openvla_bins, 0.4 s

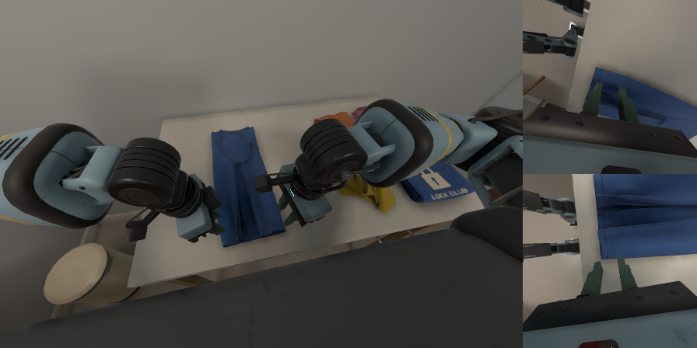R 57 93 409, -20 60 77, -39 -77 50, 28. L -103 111 398, 21 54 81, -39 -72 58, 28. Base. Head -11 54. Camera 1282, 0 -58 -81

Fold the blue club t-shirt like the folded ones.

119 140 139 120 145 159 65 137 145 132 136 152 155 65 128 128 128 128 128
